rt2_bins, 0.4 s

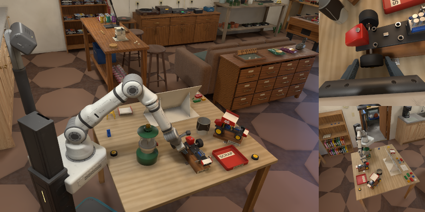R 492 -438 85, 58 -13 -80, -53 -81 -25, 67. Base. Camera -616 -899 1148, 73 43 -54, 53 -85 5

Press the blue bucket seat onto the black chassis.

0 117 126 155 107 132 139 99 128 128 128
